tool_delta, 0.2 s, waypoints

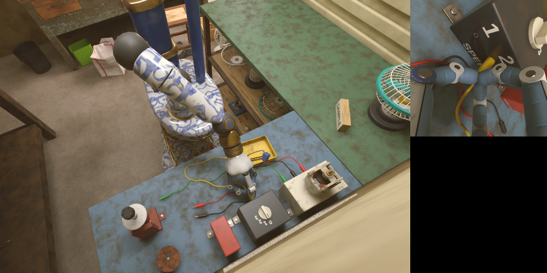R 98 730 201, 30 68 -67, -65 -37 -67, 1, tips 0 -9 133, 6 4 130, -7 6 133. Base. Camera 775, -6 86 50, 100 7 0

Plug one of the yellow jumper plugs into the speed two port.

R499500499500499501499t500502498i499499499m503496496 B500501500
